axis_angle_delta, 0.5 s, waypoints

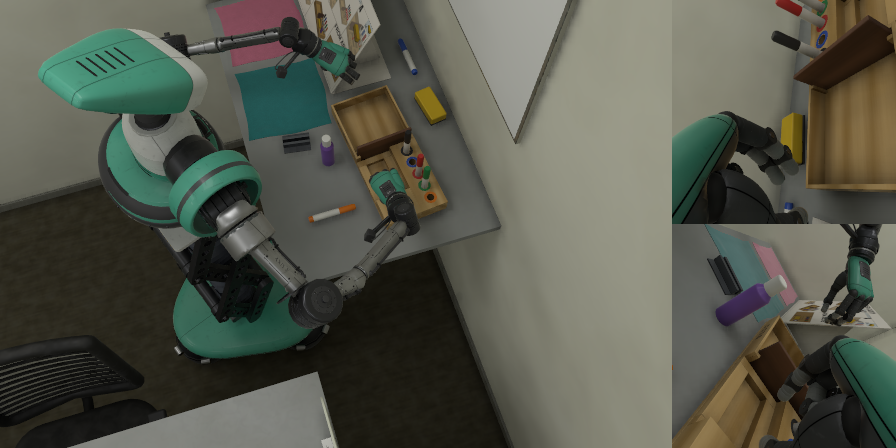R 415 -279 115, 36 26 -90, 4 96 29, 19, tips 15 23 124, 15 71 125, 7 43 74, -10 40 66, -22 39 59. L 546 53 150, 45 1 -89, -26 96 -12, 27, tips 15 -26 124, 24 -68 126, 6 -67 125, -10 -40 66, -21 -39 60. Base. Camera -142 -890 1761, 22 34 -92, 79 -61 -4

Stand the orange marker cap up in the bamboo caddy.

right position: -6.7 3.7 -3.1; rotation: -0.15 0.96 -0.23 33.7; thumb: -0.1 0.0 0.0; index: 0.0 0.0 0.0; middle: 0.0 0.0 0.0; ring: 0.0 0.0 0.0; little: 0.0 0.0 -0.1
left position: 0.0 0.0 0.0; gripper: 2.6; thumb: 0.0 0.0 0.0; index: 0.0 0.0 0.0; middle: 0.0 0.0 0.0; ring: 0.0 0.0 0.0; little: 0.0 0.1 -0.1
base: 0.0 0.0 0.0
